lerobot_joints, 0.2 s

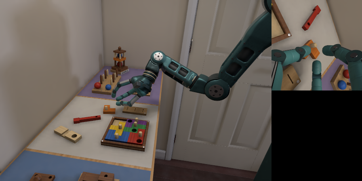R joints -31 14 98 46 -99 25, 428 369 74, 40 73 -55, 89 -17 42, 26, tips 0 -21 152, 18 10 152, -19 11 152. Torso joints 716. Base. Camera -198 695 477, 74 -49 -45, -54 -84 4
{"j1.pos": -30.5, "j2.pos": 13.5, "j3.pos": 98.3, "j4.pos": 46.3, "j5.pos": -98.9, "j6.pos": 24.8, "grip.pos": 18, "thumb_x.pos": 0.0, "thumb_y.pos": -21.4, "thumb_z.pos": 152.2, "index_x.pos": 18.1, "index_y.pos": 10.4, "index_z.pos": 152.2, "middle_x.pos": -18.6, "middle_y.pos": 10.8, "middle_z.pos": 152.2, "t1.pos": 715.6, "forward.pos": 0.0, "left.pos": 0.0, "turn_left.pos": 0.0}

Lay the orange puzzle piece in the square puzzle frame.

{"j1.pos": -27.3, "j2.pos": 17.8, "j3.pos": 92.3, "j4.pos": 48.2, "j5.pos": -105.2, "j6.pos": 16.6, "grip.pos": 18, "thumb_x.pos": 0.0, "thumb_y.pos": -21.2, "thumb_z.pos": 152.1, "index_x.pos": 17.4, "index_y.pos": 10.4, "index_z.pos": 152.2, "middle_x.pos": -18.5, "middle_y.pos": 10.4, "middle_z.pos": 152.1, "t1.pos": 715.6, "forward.pos": 0.0, "left.pos": 0.0, "turn_left.pos": 0.0}
